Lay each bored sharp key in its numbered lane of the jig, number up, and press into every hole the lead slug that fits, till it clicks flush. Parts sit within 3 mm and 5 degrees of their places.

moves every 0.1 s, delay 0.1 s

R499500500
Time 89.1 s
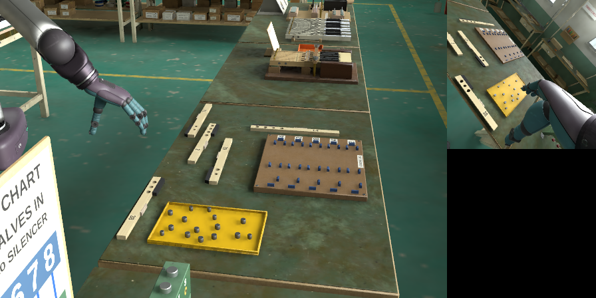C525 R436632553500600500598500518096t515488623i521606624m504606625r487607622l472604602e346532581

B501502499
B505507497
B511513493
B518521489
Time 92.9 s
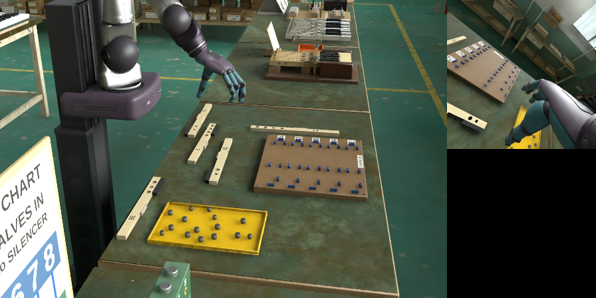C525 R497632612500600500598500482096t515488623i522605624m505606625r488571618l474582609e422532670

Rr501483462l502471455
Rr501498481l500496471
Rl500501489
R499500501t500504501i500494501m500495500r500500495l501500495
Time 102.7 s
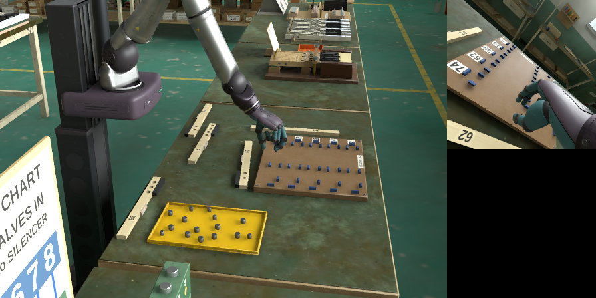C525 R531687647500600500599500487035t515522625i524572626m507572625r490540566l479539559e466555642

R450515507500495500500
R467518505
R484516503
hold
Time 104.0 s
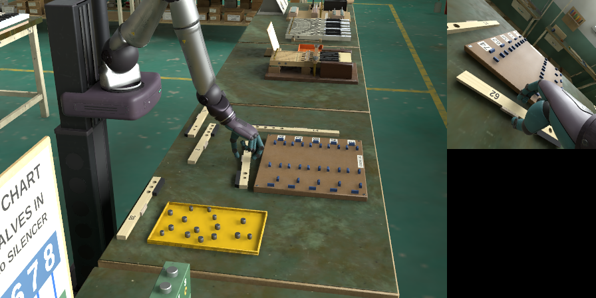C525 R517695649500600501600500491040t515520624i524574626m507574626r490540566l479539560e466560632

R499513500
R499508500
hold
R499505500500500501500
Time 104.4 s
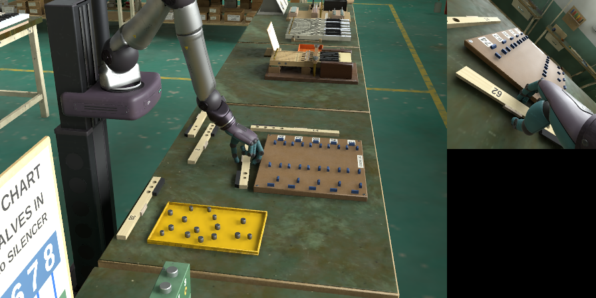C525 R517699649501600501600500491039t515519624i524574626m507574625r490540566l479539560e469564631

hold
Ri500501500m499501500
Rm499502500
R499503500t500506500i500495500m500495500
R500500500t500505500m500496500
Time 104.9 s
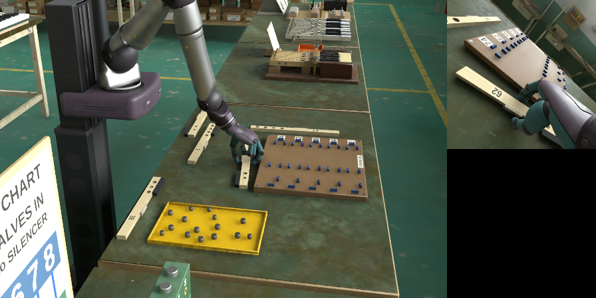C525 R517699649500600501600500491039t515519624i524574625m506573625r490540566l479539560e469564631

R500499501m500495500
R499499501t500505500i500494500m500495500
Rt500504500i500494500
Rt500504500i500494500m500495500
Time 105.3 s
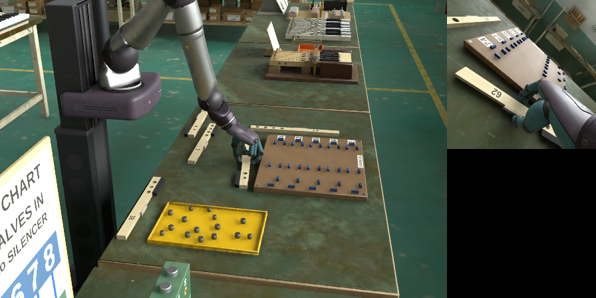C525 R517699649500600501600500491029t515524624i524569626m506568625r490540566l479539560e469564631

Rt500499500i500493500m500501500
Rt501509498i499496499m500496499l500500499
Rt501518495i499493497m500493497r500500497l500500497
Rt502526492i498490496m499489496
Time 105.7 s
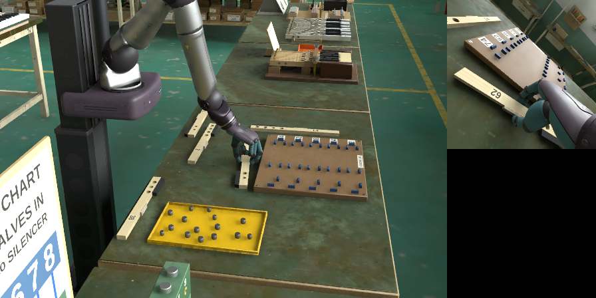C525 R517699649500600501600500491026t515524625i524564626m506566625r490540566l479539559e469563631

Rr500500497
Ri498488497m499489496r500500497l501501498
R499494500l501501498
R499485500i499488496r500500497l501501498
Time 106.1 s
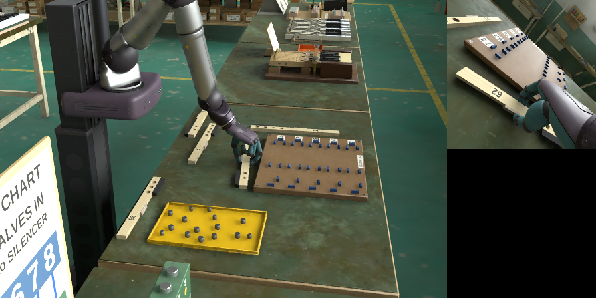C525 R517699649500600501600501491024t515527624i523565626m506565625r490540562l479540556e469563631

R504473499r500500497l500500498
R514463498500501500500
R529464495500502500500r500501498l500500498
R546474493500503500500
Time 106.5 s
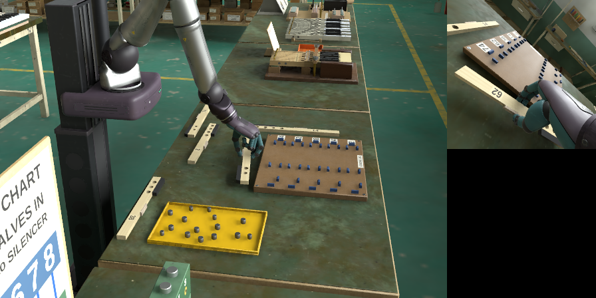C525 R520690648500600501600500490024t515526624i524565625m506565625r491540559l479540553e463555637

R558487491500503500500
R565495490500504500500r499501499l500501499
R564499490500504500500
R560500491500504499500
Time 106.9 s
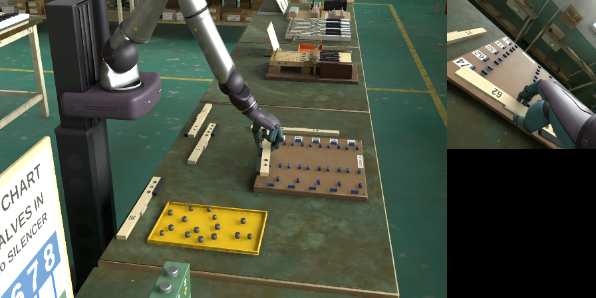C525 R536686646499600501599501487024t515526624i524565625m506565625r490541557l479541552e468556643

R549504493499503499500r500501499l500501499
R533508495499502499500
R518510497
hold
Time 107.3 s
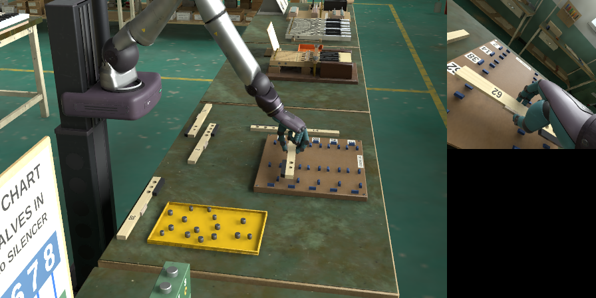C525 R554687644499600500599501483024t515526624i524565625m506565625r490542556l478542551e478562650

hold
hold
hold
R498501499
R498504499500501500500
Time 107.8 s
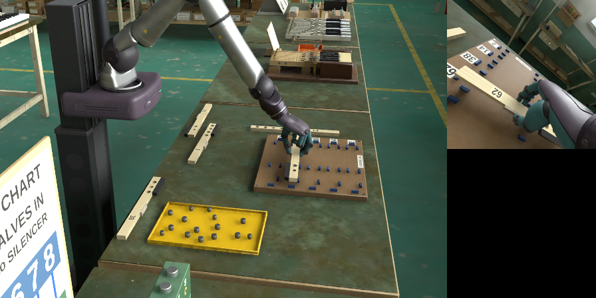C525 R556689643500600500599500483024t515526624i524565625m506565625r490542556l478542551e480564650

R498507499
R499509500
R499510500
R499510500
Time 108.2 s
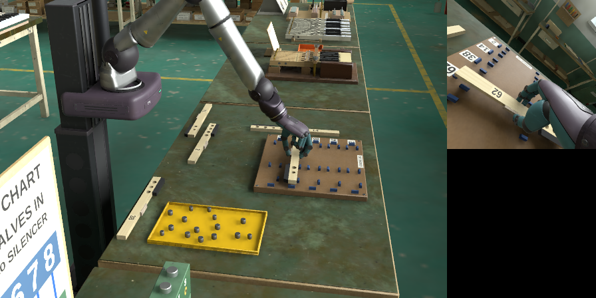C525 R556691643500600500598500482024t515526624i524565625m506565625r490542556l478542551e481565649

R499508500
R499506500
hold
hold
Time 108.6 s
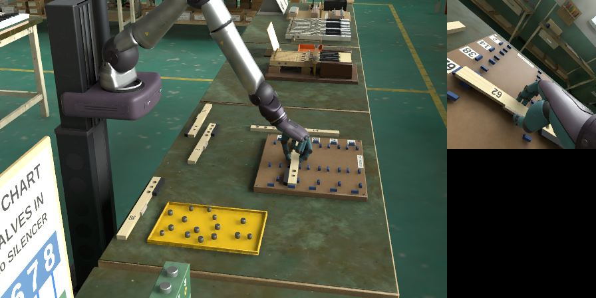C525 R556694643500600500598500482024t515526624i524565625m506565625r490542556l478542551e483567648

R499500499
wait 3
R499499500t502518495i498491497m500492496
Rt501506499i499497499m500497499
R499498500t500499500i500501500m500501500
R499496500t500497500i501503500m500503500
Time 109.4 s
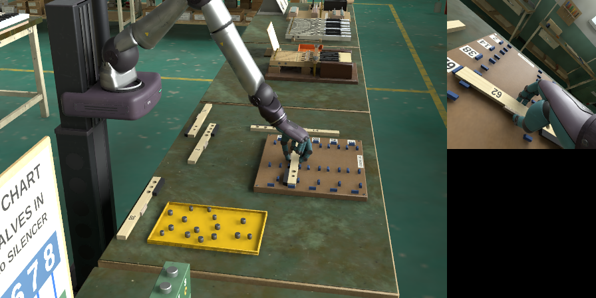C525 R556695643500600500598500482025t515526624i524565625m506566625r490542556l478542551e483567648

R499489502t500495500i501505500m500505500
R500482508500502500500t500490500i500512500m500511500r500500503l501498502
R503482526500507500500t500493500i499509500m500509500r500499504l500499503
R506486544500512500500t500496500r500500505l501498506
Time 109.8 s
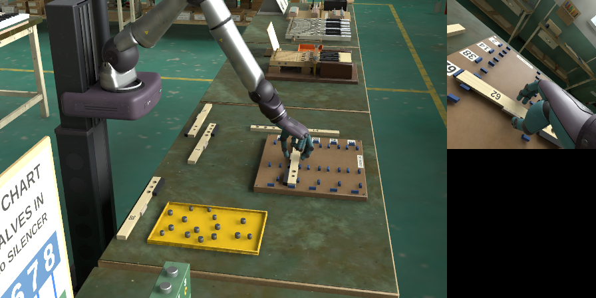C525 R556691644500600500598500481041t515518624i524574626m506574625r490542558l478541552e482565650

R507493555500516500500r500500504l500499503
R508496555500517500500t500501500r500500504l501498503
R507498551500517500500r500500502l500499503
R506499547499518500500r500500502
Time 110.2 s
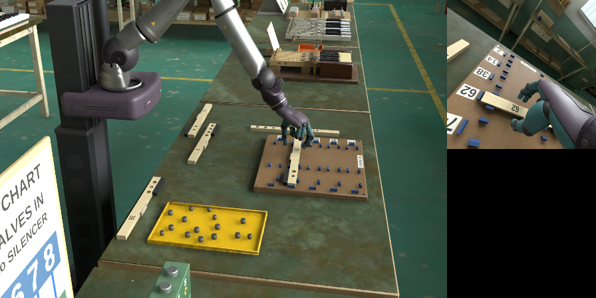C525 R558689663499600501592501462045t515517624i523577625m506577625r490542563l479539557e484565688

R506498543499520500500
R506498541499521499500r500499501l500500501
R507496541499524499500r500499501
R507497543499529499500
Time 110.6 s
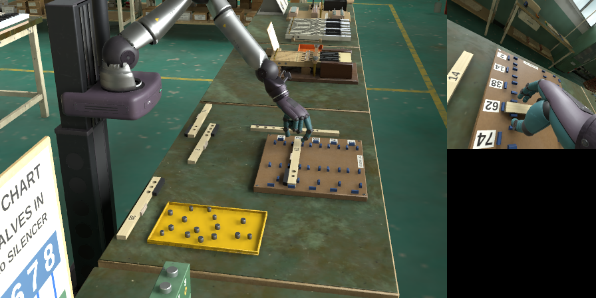C525 R561689677499600501580501441045t515517624i523577625m506577625r490541565l478539559e477582726

R507497545499534499500r500499501
R506497545499538499500
R505498541499539500500
R504499538500539500500
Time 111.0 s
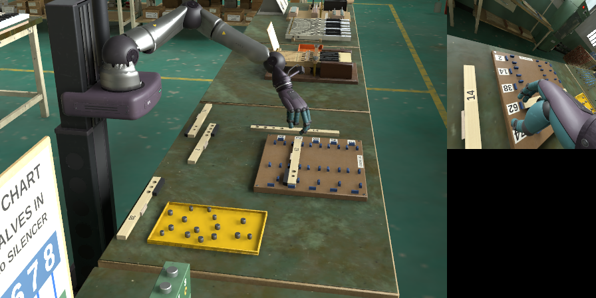C525 R563688691500600500555500416045t515517624i523577625m506577625r490540566l478539559e469603744

R504500536500539500500
R504499535500539500500
R504501534500537500500
R503505530500534500500
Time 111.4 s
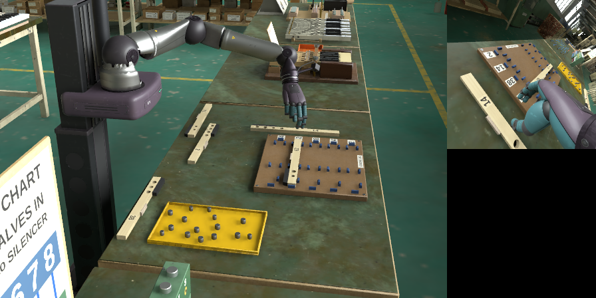C525 R565689706501600500508499400045t515517624i523577625m506577625r490540566l478539559e473618742

R502511524501527500500
R501516514501517500500
R500517506
R499511501501503500500
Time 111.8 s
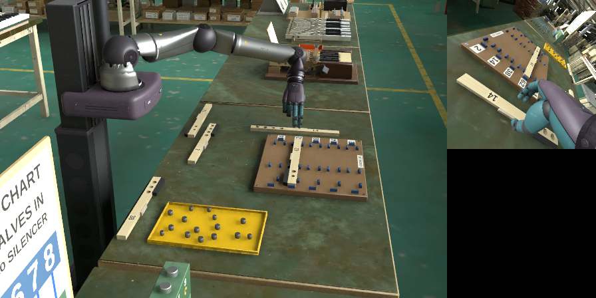C525 R565693712501600499484499401045t515517624i523577625m506577625r490540566l478539559e479622737

hold
hold
hold
R499508499t500505500i500495500m500495500
R500514499
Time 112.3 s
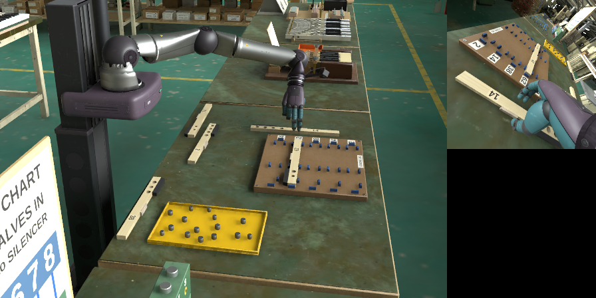C525 R565695712501600500483500401045t515517624i523577625m506577625r490540566l478539559e481623735

R499515499t500505500i500495500m500495500
Rt500504500i500495500m500495500
Rt500504500i500495500m500495500
Rt500504500i500495500m500495500
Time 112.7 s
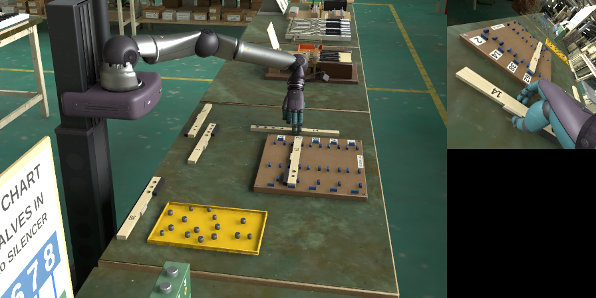C525 R566699712500600500483500401034t515523624i523571625m506571625r490540566l478539559e481626734

R499499499t500504500i500495500m500495500
Rt500502500i500495500m500495500
Rt500505499i500498499m500499499
Rt501514496i499495498m500496498r500501498l501501498
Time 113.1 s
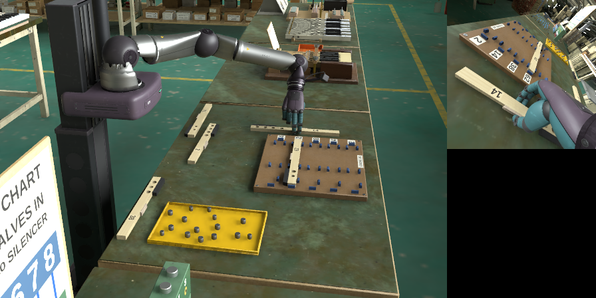C525 R566699712501600500483500401026t515525625i524566626m506566626r490540566l478539559e481626734

Rt502523493i499492497m500492496r500500497
Rt502523493i499490497m500490496r500500497l501501497
Ri499488497m500489496r500500497
R499497499r500500497l500500498
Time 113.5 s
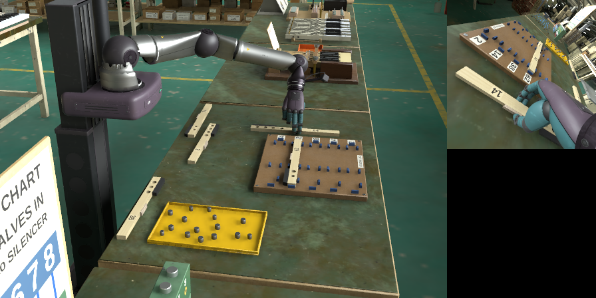C525 R566699712500600500483500401024t515527624i524566625m506566625r490540563l479540557e481626734

R499490499r500500497l500500498e499499501
R499479498r500500497l500500498e498494503
R501466492500495500500
R503459482500489500500t503522493r500501497l500501498
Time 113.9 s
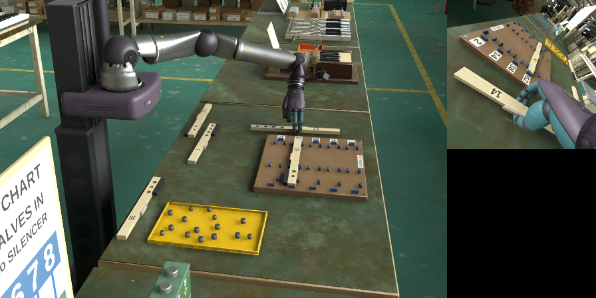C525 R566696712501600500483500401024t515527624i524565625m507566625r490540559l479540554e480624735

R507467466500480501500
R511481451500472500500
R513493442500466500500r499501499l500501498e495484505
R514498439500463500500e499483500
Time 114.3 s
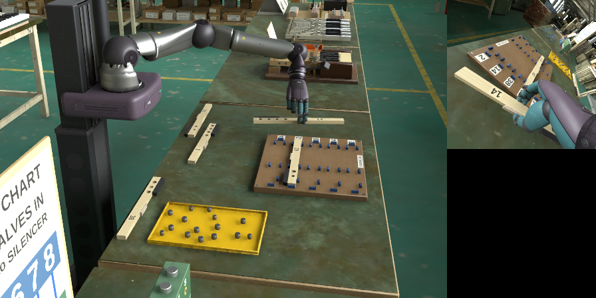C525 R568686703500600500502500400024t515527624i524566625m507566625r490541557l478541552e478617738

R514498438499463500500e505480493
R514499438499463499500r500501499e512473484
R514499437500463499500e520463471
R514499438500463499500
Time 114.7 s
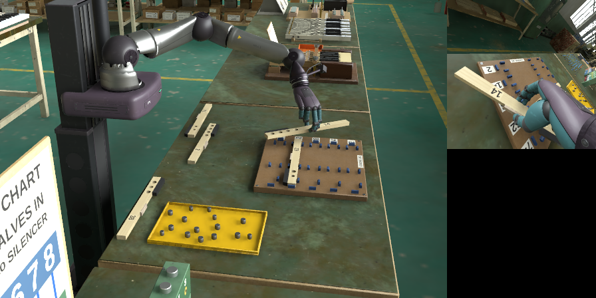C525 R574686683499600500543501410024t515527624i524566625m507566625r490542556l478542551e479610736

R515499437500463499500
R515500438500463499500
R515499438500463499500
R515498440500464499500
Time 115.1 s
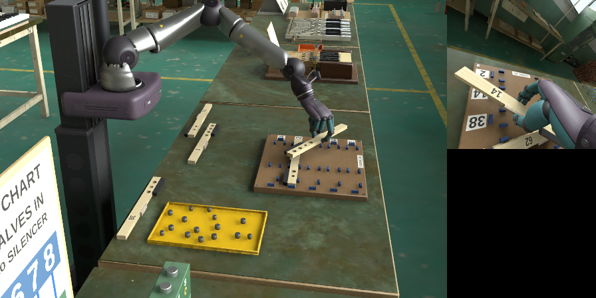C525 R579686662498600500577502436024t515527624i524566625m507566625r490543556l478542551e489593718

R514497444500466498500
R513497451500470498500
R510501464501478498500
R507505477501487498500
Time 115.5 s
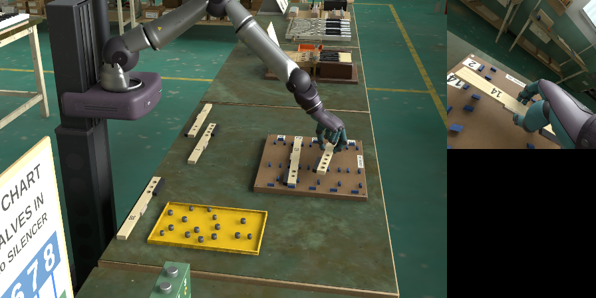C525 R583687644498600499596502471024t515527624i524566625m507566625r490543556l478542551e495579680

R503507489501494499500
hold
hold
hold
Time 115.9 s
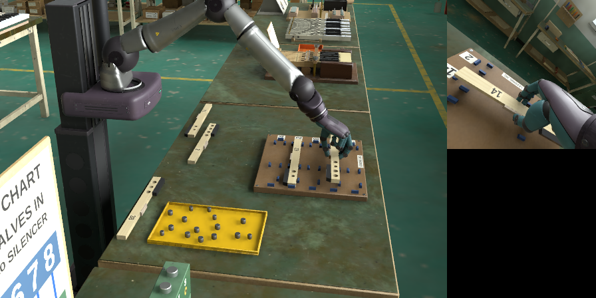C525 R586689638499600500598501483024t515527624i524566625m507566625r490543556l478542551e495581667

hold
R498501500
R498504500500501499500
R498507500
R498509499
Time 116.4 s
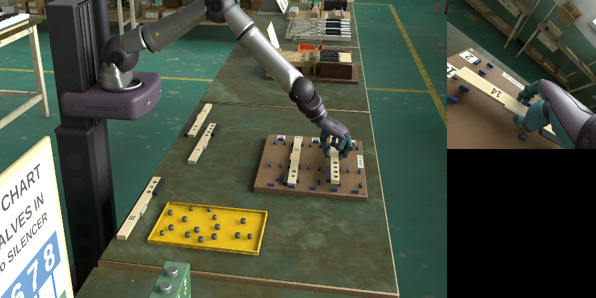C525 R585690638500600500598500482024t515527624i524566625m507566625r490543556l478542551e495581667

R498510499
R499510500
R499508500
R499506500
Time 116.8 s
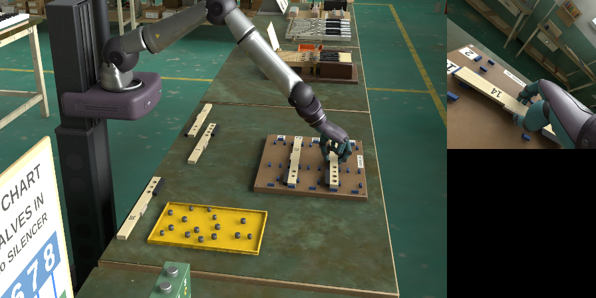C525 R585694638500600500598500482024t515527624i524566625m507566625r490543556l478542551e496583665

hold
Rt504522493
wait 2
Rt502511497i499494498m499495498
R499499500t499500500i499500500m500499500
R499498500t500498500i500502500m500502500
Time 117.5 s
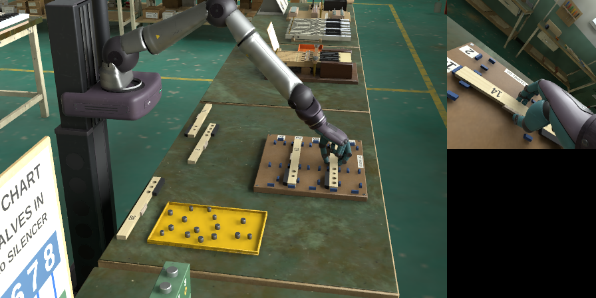C525 R585695638500600500598500482025t516527624i524566625m506566625r490543556l478542551e496584664

R498496500t500496500i500504500m500504500
R497489500500499500500t500491500i500511500m500511500r500499502l500499501
R493481502500496500500m500509500r500497503l501497503
R483481506500487501500i500506500r500498506l501498505e486478482
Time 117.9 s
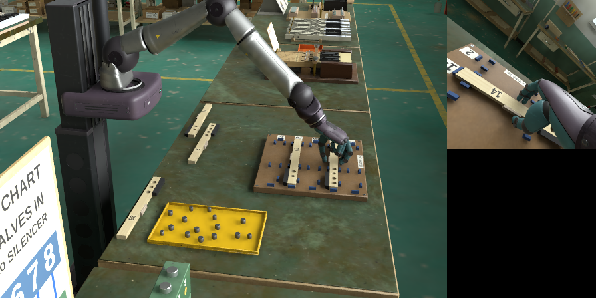C525 R585693638500600500598500482039t515520624i524574626m506574625r490542557l478541551e496583665

R472486511500477501500t500498500r500499504e478475461
R462493515500469500500r500500503l500500502e473479444
R458496518500464500500r500500502l500500503e470484440
R456497520501462499500r500500502e471490445
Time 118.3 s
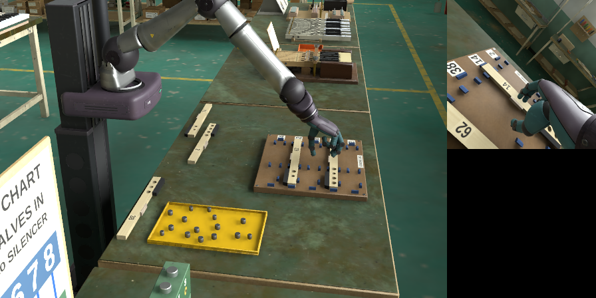C525 R576689642499600500600501508046t515516624i524577625m507577625r490540562l478539556e490575654

R455498522501460500500r500500502l500500503e474494455
R454499522501460500500r500500502e478496465
R454499521501460500500r500500502e482497474
R454500521501461500500r500500502l501500501
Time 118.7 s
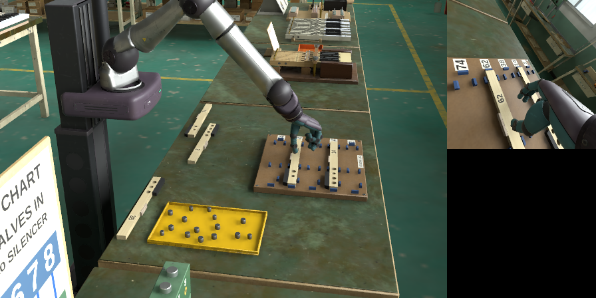C525 R559688649500600499583500556046t515516624i524577625m507577625r490540565l478539559e479571636

R454500521501461500500
R453500521500461500500
R453500521500461501500
R453500520500461501500
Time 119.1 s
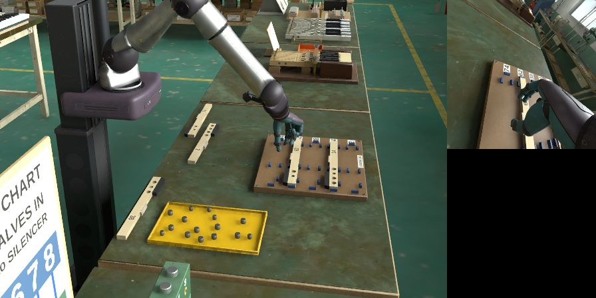C525 R546688656501600500555500583046t515516624i524577625m507577625r490540566l479539560e476570632

R454500520501461501500
R454500520501460501500
R454500521500460501500
R454500521500461501500e504495511
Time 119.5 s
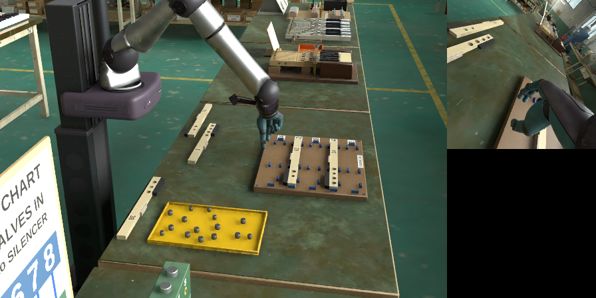C525 R531688662501600500513500599046t515516624i524577625m507577625r490540566l479539560e474569631

R454500522500461501500
R454499521500461501500
R454499521500461500500
R454499520500461500500
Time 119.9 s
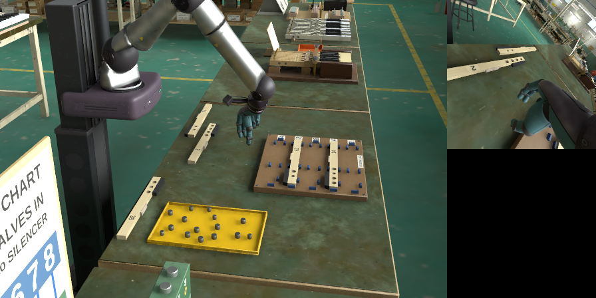C525 R515688669500600500467500594046t515516624i524577625m507577625r490540566l479539560e475567635

R454500520500461501500
R455500521500461501500
R454499521500461501500
R454499521500462500500
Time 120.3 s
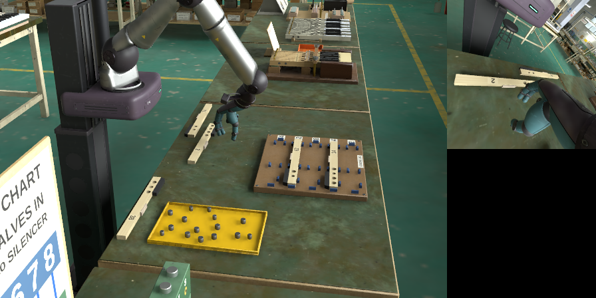C525 R500688676500600500429500570046t515516624i524577625m507577625r490540566l479539560e476565640

R455500520500462500500
R458504519500465500500e507495527
R464509516500469500500e511500526
R475515511500479500500
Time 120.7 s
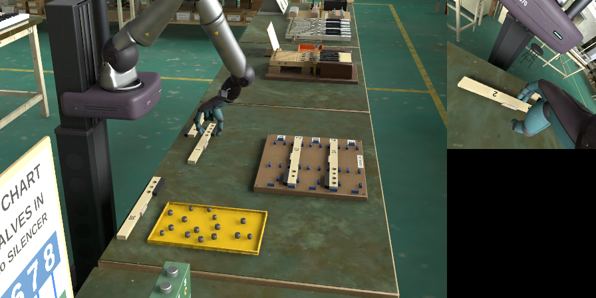C525 R486689683500600500406500534046t515516624i524577625m507577625r490540566l479539560e478562648

R486518505
R494515501500496501500
hold
hold
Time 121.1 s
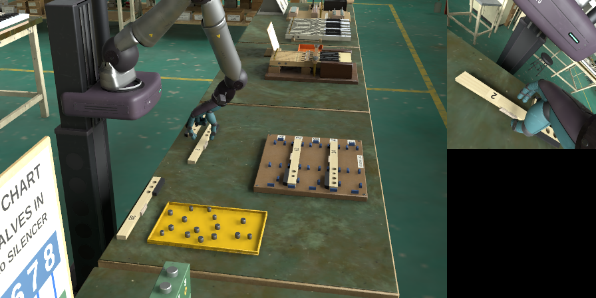C525 R481694685500600500402500520046t515516624i524577625m507577625r490540566l479539560e482564653

hold
hold
R500507499t500505500i500495500m500495500
R500514499
R499515499t500505500i500495500m500495500
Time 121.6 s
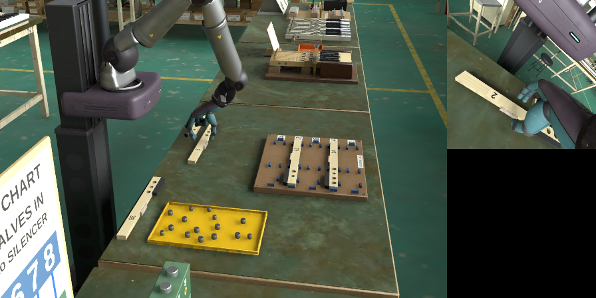C525 R481695685500600500402500520044t515517624i524576625m507576625r490540566l479539560e483565653

Rt500504500i500495500m500495500
Rt500504500i500495500m500495500
Rt500504500i500495500m500495500
R499499500t500504500i500494500m500495500
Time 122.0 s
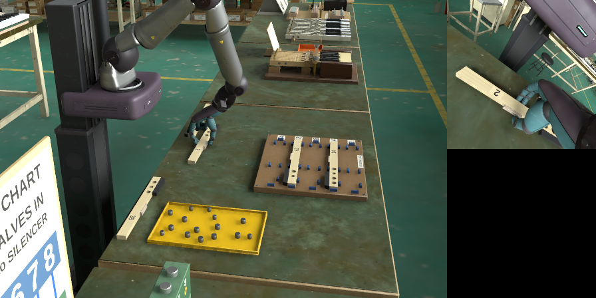C525 R481699685500600500402500520031t515523625i524569626m506569625r490540566l479539560e485569653

Rt500505500i500495500m500495500
Rt500502500i500499500m500499500
Rt500511497i499496498m500497498r500500499l500500499
Rt501519494i498492497m499493496r500500497l500500497
Rt502524492i498489496m499490495l501500497
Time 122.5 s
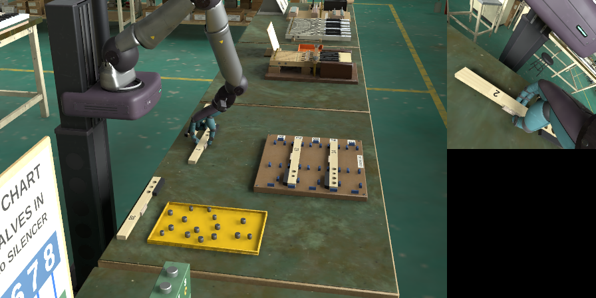C525 R481699685500600500402500520025t515526624i524566625m507566625r490540566l479539559e485569653

Rt502522493m499490496r500500497
R499498499i499488496m500489496r500500497l501501497
R499489499
R500478499500502499500r500500497l500500498
